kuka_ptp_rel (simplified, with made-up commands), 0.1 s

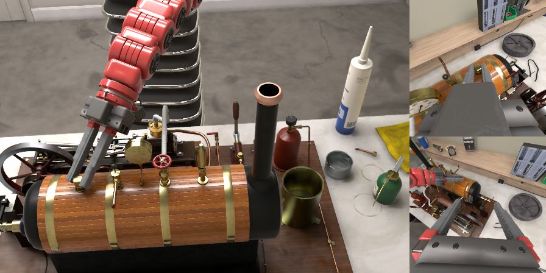R joints 64 25 -32 14 21 -33 156, 747 -206 1317, 60 51 -62, 54 -83 -16, 80. L joints 38 25 -28 3 0 -11 -14, 879 33 1168, 79 -35 -51, -41 -91 0, 16. Torso joints 842. Camera 1371 286 1782, -69 -5 -72, -5 100 -3

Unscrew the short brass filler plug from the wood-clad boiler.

R: PTP_REL {A1 0.04, A2 -0.05, A3 -0.08, A4 0.08, A5 -0.13, A6 -0.08, A7 0.00}
L: PTP_REL {A1 -4.73, A2 -1.30, A3 0.88, A4 1.79, A5 -8.78, A6 -1.28, A7 6.22}
L: GRIP(0.3)
